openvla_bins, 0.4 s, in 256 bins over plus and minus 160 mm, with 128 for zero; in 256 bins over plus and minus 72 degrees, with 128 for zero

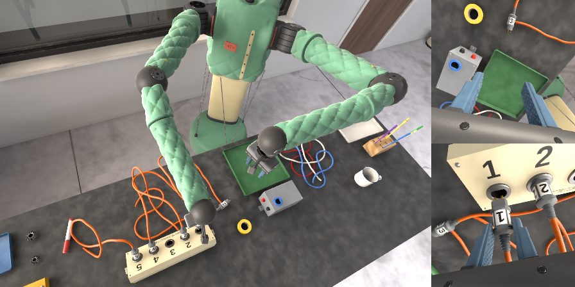R -74 314 987, -15 41 90, -90 31 -30, 27. L 150 95 911, -11 50 86, -64 -69 32, 56. Camera 1986, 11 -50 -86

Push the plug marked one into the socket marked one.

128 136 133 131 127 128 1 128 128 128 128 128 128 130
